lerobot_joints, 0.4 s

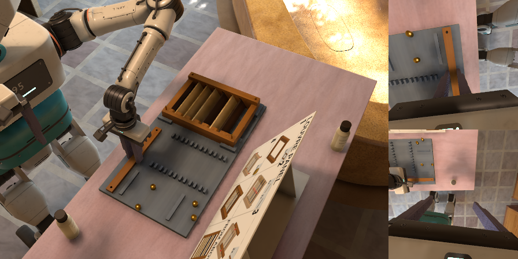R joints 151 29 -112 96 -38 99 -120, 349 -130 332, 0 0 -100, 0 -100 0, 128. L joints 112 40 -115 122 99 -73 -3, 367 151 29, 0 0 -100, -99 -16 0, 22. Torso joints 240. Base. Camera 957 -227 1023, -41 45 -79, 77 64 -3
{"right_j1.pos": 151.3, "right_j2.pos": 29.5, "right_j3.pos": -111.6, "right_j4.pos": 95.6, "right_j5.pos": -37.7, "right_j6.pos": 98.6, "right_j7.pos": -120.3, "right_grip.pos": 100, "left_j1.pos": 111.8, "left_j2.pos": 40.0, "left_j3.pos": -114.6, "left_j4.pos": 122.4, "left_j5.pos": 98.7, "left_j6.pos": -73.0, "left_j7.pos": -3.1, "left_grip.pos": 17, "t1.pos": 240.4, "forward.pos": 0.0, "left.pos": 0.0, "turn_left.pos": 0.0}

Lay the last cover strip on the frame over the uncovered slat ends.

{"right_j1.pos": 151.3, "right_j2.pos": 29.4, "right_j3.pos": -111.5, "right_j4.pos": 95.4, "right_j5.pos": -37.7, "right_j6.pos": 98.7, "right_j7.pos": -120.3, "right_grip.pos": 100, "left_j1.pos": 118.6, "left_j2.pos": 42.2, "left_j3.pos": -111.3, "left_j4.pos": 121.1, "left_j5.pos": 107.1, "left_j6.pos": -78.5, "left_j7.pos": -4.3, "left_grip.pos": 0, "t1.pos": 239.7, "forward.pos": -0.1, "left.pos": 0.0, "turn_left.pos": 0.0}
